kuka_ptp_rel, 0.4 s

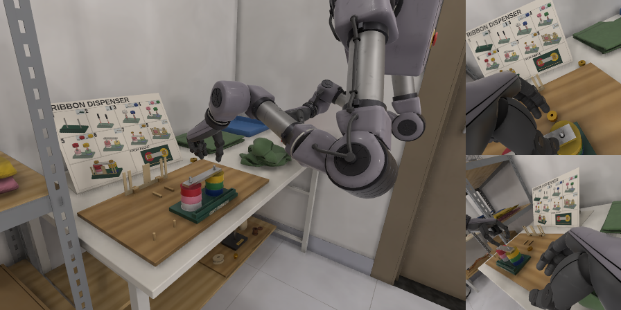R joints -26 -4 138 57 -84 8, 270 -40 174, -30 82 -50, 94 34 0, 29, tips 15 25 125, 22 69 126, 5 69 125, -13 70 122, -33 70 109. L joints -23 33 137 27 -68 30, 367 296 153, 1 -25 -97, -100 -1 0, 39, tips 15 -20 125, 23 -74 126, 5 -73 125, -11 -40 66, -27 -38 59. Torso joints 522. Base. Camera -105 874 437, 53 -77 -35, -82 -57 3

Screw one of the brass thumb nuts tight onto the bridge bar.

R: PTP_REL {A1 -0.03, A2 -1.10, A3 -0.08, A4 -0.55, A5 -0.60, A6 -0.49}
L: PTP_REL {A1 -0.49, A2 1.43, A3 -0.01, A4 0.32, A5 0.85, A6 0.92}
L: GRIP(38.5)
SET_base({forward 10.1, left -101.0, turn_left 0.10})
